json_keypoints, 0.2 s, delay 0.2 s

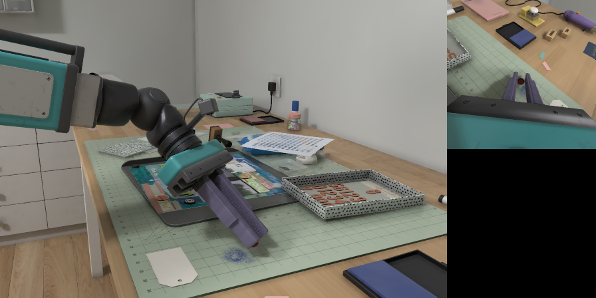R 523 417 37, 74 -11 -67, -15 -99 0, 20. Camera 698 -136 336, -37 89 -27, 93 38 0
{"arm": {"points": [434.3, 430.4, 116.7, 525.8, 437.2, 36.8, 519.9, 397.2, 36.8]}}

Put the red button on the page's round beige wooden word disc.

{"arm": {"points": [433.9, 430.4, 137.3, 525.2, 435.0, 57.5, 519.9, 399.4, 57.5]}}
